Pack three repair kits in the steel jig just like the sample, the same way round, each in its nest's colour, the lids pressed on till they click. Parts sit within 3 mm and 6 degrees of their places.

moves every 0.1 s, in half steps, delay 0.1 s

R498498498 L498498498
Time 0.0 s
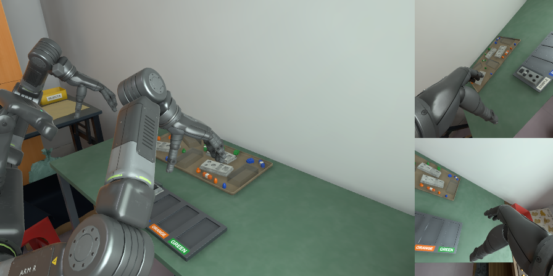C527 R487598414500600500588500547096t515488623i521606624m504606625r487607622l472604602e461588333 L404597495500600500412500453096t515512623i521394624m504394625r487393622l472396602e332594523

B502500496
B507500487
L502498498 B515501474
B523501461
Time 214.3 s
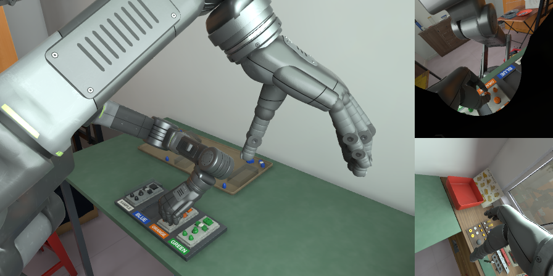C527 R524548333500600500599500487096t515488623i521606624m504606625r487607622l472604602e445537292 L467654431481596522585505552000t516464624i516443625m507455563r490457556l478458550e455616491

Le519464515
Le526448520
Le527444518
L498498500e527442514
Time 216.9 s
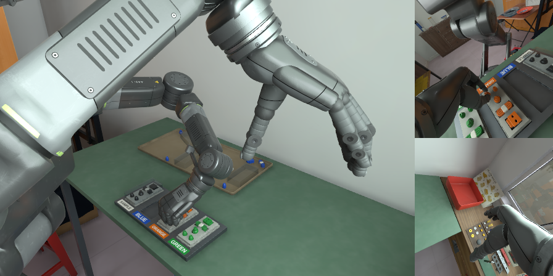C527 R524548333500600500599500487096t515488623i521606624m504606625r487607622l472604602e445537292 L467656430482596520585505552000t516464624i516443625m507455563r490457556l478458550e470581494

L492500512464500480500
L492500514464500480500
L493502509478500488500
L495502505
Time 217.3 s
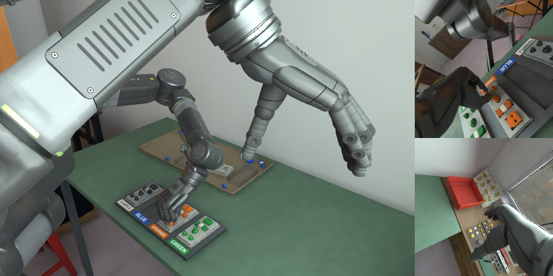C527 R524548333500600500599500487096t515488623i521606624m504606625r487607622l472604602e445537292 L467656431495600499586505551000t516464624i516443625m507455563r490457556l478458550e462581505

hold
L498498500500500500500
hold
hold
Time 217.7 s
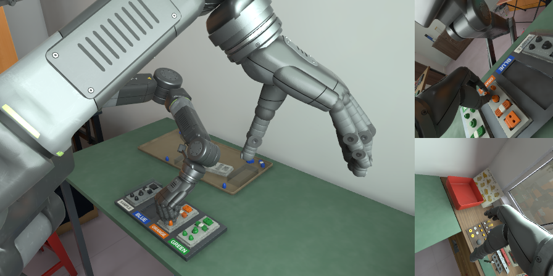C527 R524548333500600500599500487096t515488623i521606624m504606625r487607622l472604602e445537293 L466657432497600495586505551000t516464624i516443625m507455563r490457556l478458550e460582507

hold
hold
Lt502491497i501508497
Lt500497499i500503499
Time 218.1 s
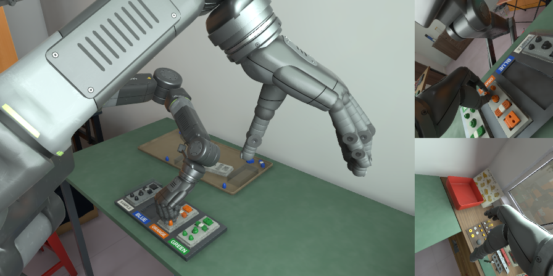C527 R524548333500600500599500487096t515488623i521606624m504606625r487607622l472604602e445537292 L466656432497600495586505551000t516464624i516443625m507455563r490457556l478458550e460582507

Lt500501500i500499500
Lt500501500i500499500
Lt500502500i500498500
Lt500503500i500498500
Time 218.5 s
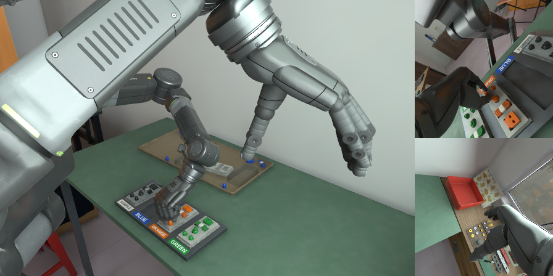C527 R524548333500600500599500487096t515488623i521606624m504606625r487607622l472604602e445537292 L466656432497600495586505551002t516466624i516441626m507455563r490457556l478458550e460582507

Lt500506500i499495500m500500502r500501501l500501501
Lt500507500i499494500m500502504r500500503l501503503
Lt499507500m500501507r500501504l500501504
Lm500500504r500503504l500500505
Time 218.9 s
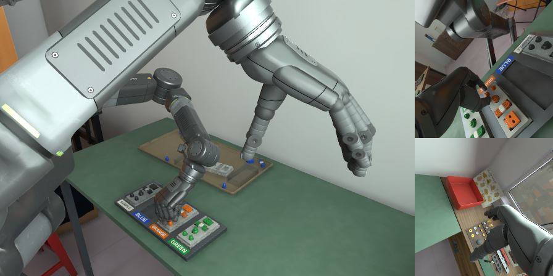C527 R524548333500600500599500487096t515488623i521606624m504606625r487607622l472604602e445537293 L466656432497600495586505551009t516470624i516437626m507456565r490458557l478459552e460581507

Lm499500502r500502505l501501505
Lm499500502r500501505l501500503
L500496498
L500490498t500500501m500500502r500500502l500500502
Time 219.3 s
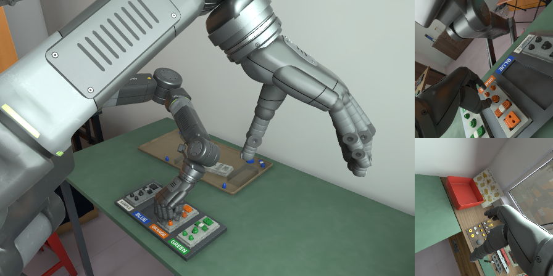C527 R524548333500600500599500487096t515488623i521606624m504606625r487607622l472604602e445537293 L466656432497600495586505551014t515474624i515434626m506457570r490460564l479460558e460581507

L498480498t500498500m500500502l500501501
L498462500m500500502r500500501
L498448500t500498500m500500502l501501501e495474509
L498452500m500500502e497474507
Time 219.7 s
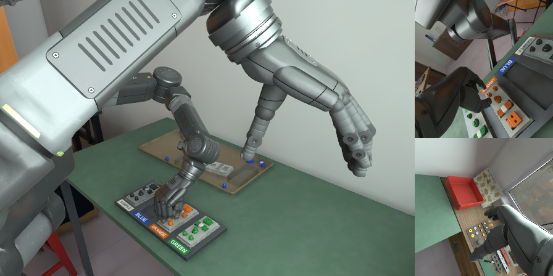C527 R524548333500600500599500487096t515488623i521606624m504606625r487607622l472604602e445537293 L466653431497600495586505550013t515473624i515434626m506457572r490460566l478461559e460580508

L498466500t500499500m500499502
L498484500
hold
hold
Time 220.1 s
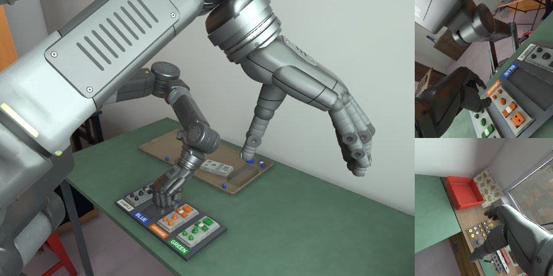C527 R524548333500600500599500487096t515488623i521606624m504606625r487607622l472604602e445537292 L466646432497600495586505550012t515472625i515434626m506457574r490460566l479461560e459576509

L498498498
hold
Lt500501500i500498500
Lt500510502i500488502m499499511
Lt500524502i501475502m498490532
Lt500533499i504469499m498461546
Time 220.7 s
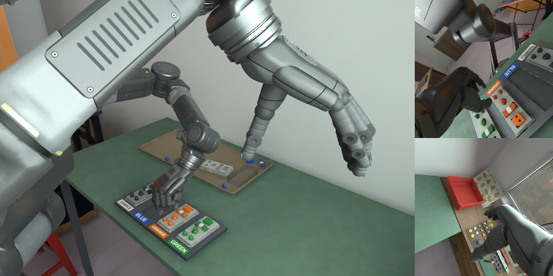C527 R524548333500600500599500487096t515488623i521606624m504606625r487607622l472604602e445537292 L466646432497600495586505551021t515478626i515426627m506456582r490460566l479461560e459576509

Lt500530496i508474496m498440536
Lm502456516
Lt500508498m503474501
Lm502491500
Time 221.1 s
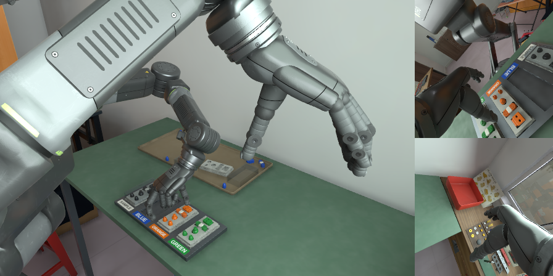C527 R524548333500600500599500487096t515488623i521606624m504606625r487607622l472604602e445537292 L466646432497600495586505551096t515511623i523395624m505401625r490460566l479461560e459576509

hold
Lm500498500
hold
Lt500496501i500503501m500501500
L501500506500498500500t500488501i500511501m500507500
L507502517500496500500t500483501i500516501m500512500
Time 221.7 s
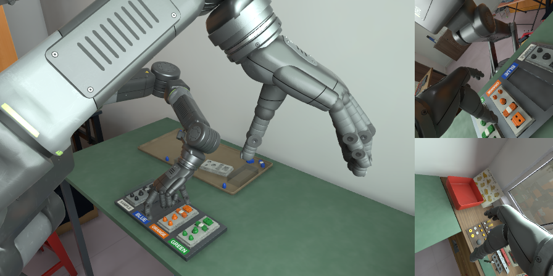C527 R524548333500600500599500487096t515488623i521606624m504606625r487607622l472604602e445537292 L466646432497600495586505551096t515511623i523395624m506394625r490460566l479461560e459576509

L519502541500492500500t500486501i500513501m500512500
L532502568502488500500t500494500i500505500m500512500
L544500590502484500500t500497500i500502500m500501500
L553498605502482498500t500493500i500504500m500501500r500500499l500499499
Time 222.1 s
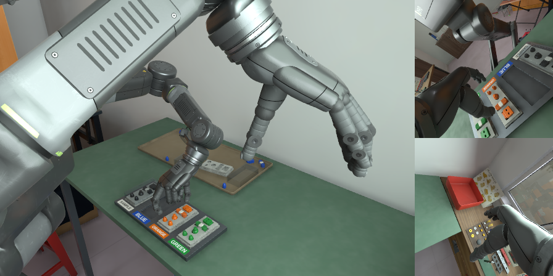C527 R524548333500600500599500487096t515488623i521606624m504606625r487607622l472604602e445537292 L470646439497600495583505555070t515495624i523411626m506408625r490460566l479461560e455576513

L554498612502480500500t500499500i500502500m500503500r500499500l500499500e457484534
L554498614502480500500t500496500i500502500
L556498612504480499500t500503500i500499500
L556498612504480499500
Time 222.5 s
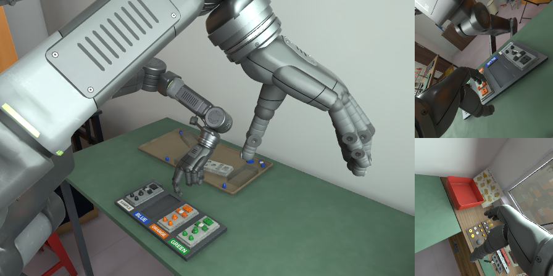C527 R524548333500600500599500487096t515488623i521606624m504606625r487607622l472604602e445537292 L481646461498600496575504566063t515491624i523414625m506412625r490459566l479460560e446574520

L556498614504478499500r500501500
L556498614504478499500t500501500
L556498612504480499500e515500491
L556500610504480499500e528502483
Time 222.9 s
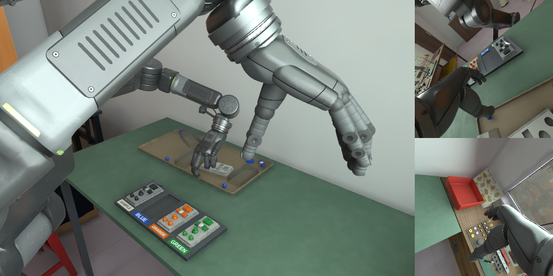C527 R524548333500600500599500487096t515488623i521606624m504606625r487607622l472604602e445537293 L493647485499600497564503577065t515493624i523413625m506413625r490460566l479460560e443574521

L551506597504482499500e534508476
L540516578504486499500e538518473
L527526552502492500500e534522472
L513532526502496500500e525518477
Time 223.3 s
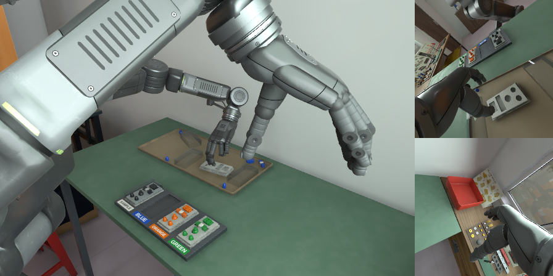C527 R524548333500600500599500487096t515488623i521606624m504606625r487607622l472604602e445537292 L503648505499600498554503584065t515493624i523413625m506413625r490460566l479460560e449576517

L503528506
L500518498
hold
L500500498
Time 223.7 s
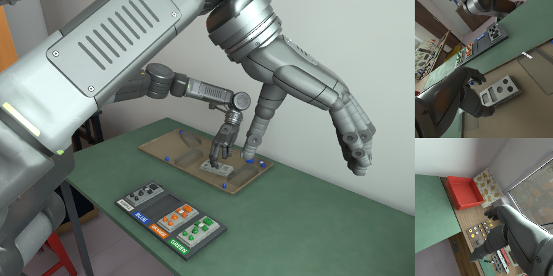C527 R524548333500600500599500487096t515488623i521606624m504606625r487607622l472604602e445537292 L505654509499600498553502585065t515493624i523413625m506413625r490460566l479460560e453579514

L498498498
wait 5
L497496496
hold
hold
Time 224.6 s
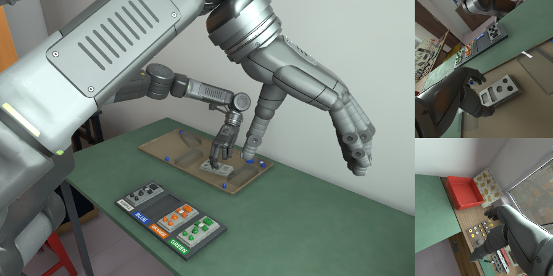C527 R524548333500600500599500487096t515488623i521606624m504606625r487607622l472604602e445537292 L505654508499600498553502585065t515493624i523413625m506413625r490460566l479460560e453579514

L500510498
L497522496
L497528496
L498522498
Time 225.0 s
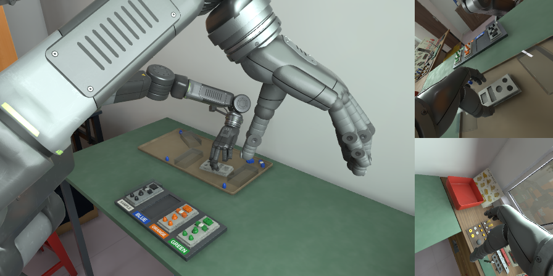C527 R524548333500600500599500487096t515488623i521606624m504606625r487607622l472604602e445537292 L505657508499600498553502585065t515493624i523413625m506413625r490460566l479460560e453580513

L498514498
hold
hold
hold
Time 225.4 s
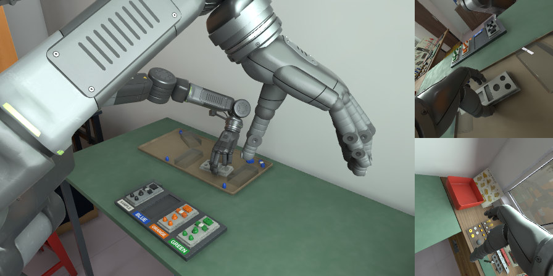C527 R524548333500600500599500487096t515488623i521606624m504606625r487607622l472604602e445537292 L505660508499600498553502585065t515493624i523413625m506413625r490460566l479460560e454582512

Lt500495500i500505500m500506500
Lt500489500i500511500m500511500
Lt500489500i500511500m500512500
Lt500497500i500501500m500501500
Lt501494499i500500499m500501499r500499498l500500498
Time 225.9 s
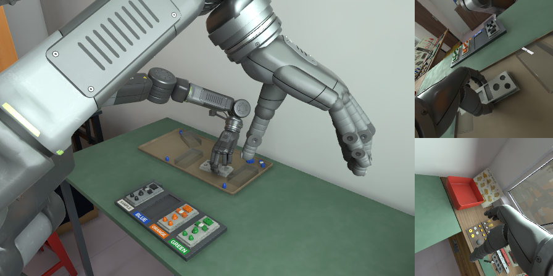C527 R524548333500600500599500487096t515488623i521606624m504606625r487607622l472604602e445537292 L505660508499600498553502585050t515486625i523422626m506421626r490460566l479460560e454582512

Lm500500499r500500497
L498490498t500493499i500504500m500504499r500500497l500500497
L498476498i500505500m500506499r500500497
L490456490500492500500t500493499i500506500l501500498
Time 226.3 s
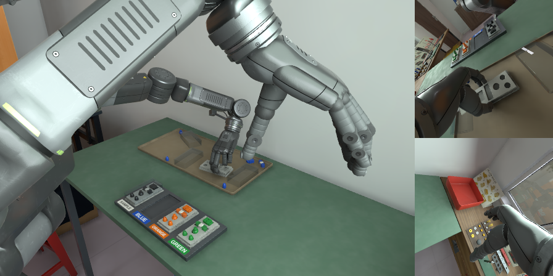C527 R524548333500600500599500487096t515488623i521606624m504606625r487607622l472604602e445537292 L505660508499600498553502585048t515484624i523421625m506420625r490460564l478460557e454582513

L475438474500480500500t500491499m500506499r500499498l501499498
L455440453498462500500t500489499i500505499m500506499r500499498l500499498
L435462430498446500500t501487499i499506499m500507499r500499497l500500498
L418484415496434503500t501486498l500500498
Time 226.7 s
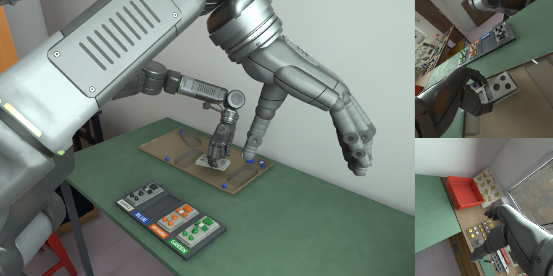C527 R524548333500600500599500487096t515488623i521606624m504606625r487607622l472604602e445537292 L501650503499600499541502591047t515484624i524422625m506422625r490459561l479459555e444576521

L413494408494428503500t501485498i499507500m500508499r500499497l500499498
L411496406494426503500
L410496404494424501500
L415496409494430501500t501485498i500507499r499499499l500500499e400478517
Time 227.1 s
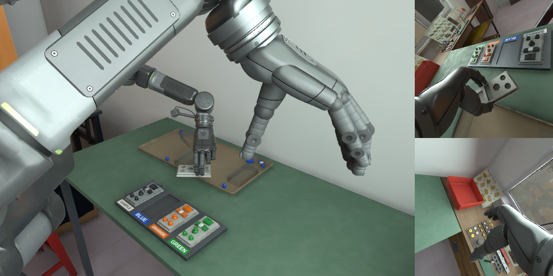C527 R524548333500600500599500487096t515488623i521606624m504606625r487607622l472604602e445537292 L485649486499600496495503600046t515484624i523423626m507422626r490458557l478459552e420571531

L425498420494438499500e416480508
L435498430496444499500e440478502
L445500442496454499500e462474501
L457502453496464499500e482480499
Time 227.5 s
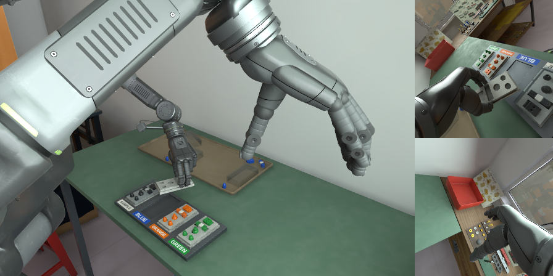C527 R524548333500600500599500487096t515488623i521606624m504606625r487607622l472604602e445537293 L470649470501600494452506588046t515484624i524423626m507423626r489457557l478459552e403566533

L467504461496472501500e496488499
L470506467498476500500e492498501
L473510470498480500500e496508501
L482522477498484498500
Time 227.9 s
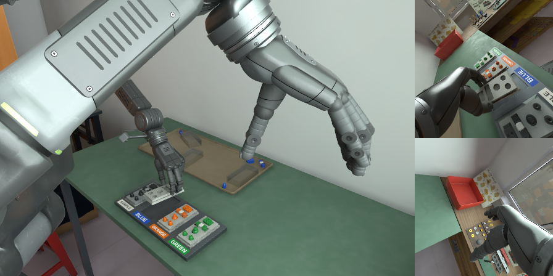C527 R524548333500600500599500487096t515488623i521606624m504606625r487607622l472604602e445537293 L462650462503600492435508575046t515484624i524423626m507423626r489457557l478459552e400564533

L489528486498490498500
L495524493
L498514498
hold
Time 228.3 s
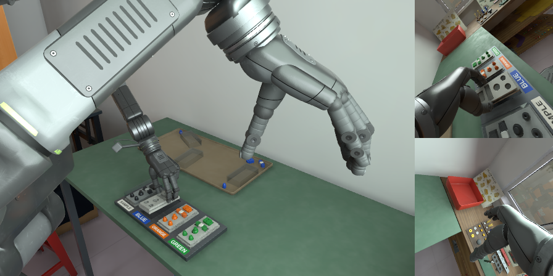C527 R524548333500600500599500487096t515488623i521606624m504606625r487607622l472604602e445537293 L459655459504599491429509570046t515484624i524423626m507423626r489457557l478459552e401567533

hold
hold
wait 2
Lt502484498i499507499m499508498r500499499
hold
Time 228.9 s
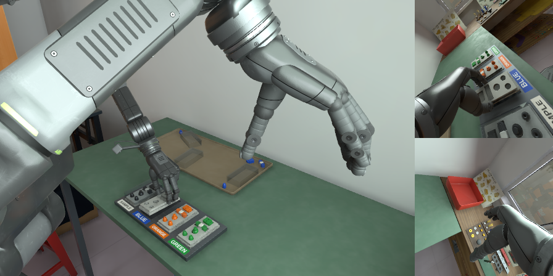C527 R524548333500600500599500487096t515488623i521606624m504606625r487607622l472604602e445537293 L459655459504600491429509570046t515484624i524423626m507423626r489457557l478459552e402567533

L500500500
hold
hold
L500498498
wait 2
L500502500
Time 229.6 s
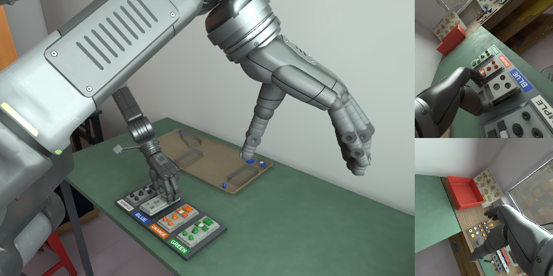C527 R524548333500600500599500487096t515488623i521606624m504606625r487607622l472604602e445537293 L460656459504600491429509570046t516484625i523423626m506423625r490457556l478459551e402567533

L500504500
L500506500500502502500
L500506500
L498504502500500500500
